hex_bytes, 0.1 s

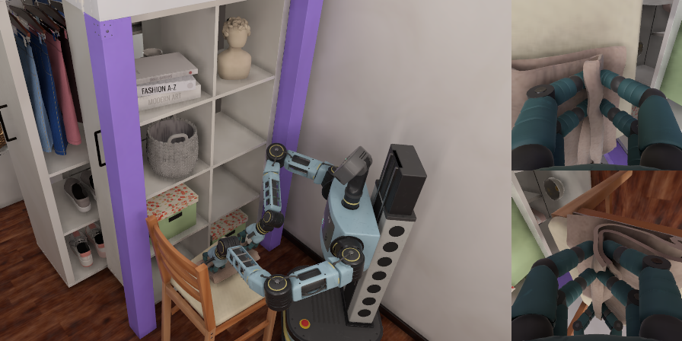R 70 1451 1353, -53 84 11, 60 46 -65, 3, tips 18 -7 130, 19 12 130, -19 7 132, -19 -8 132. L -60 1455 1236, -32 89 34, -60 -46 66, 1, tips 20 8 128, 19 -9 130, -19 -9 129, -19 8 129. Camera 1955, 5 61 79, 100 -9 0

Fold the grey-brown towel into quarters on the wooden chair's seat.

7F87E9800800800800DCE80077281A80088D8278008C08278007408267FD8117FB800800800F668008B483380070085A8006FF85A80090185A
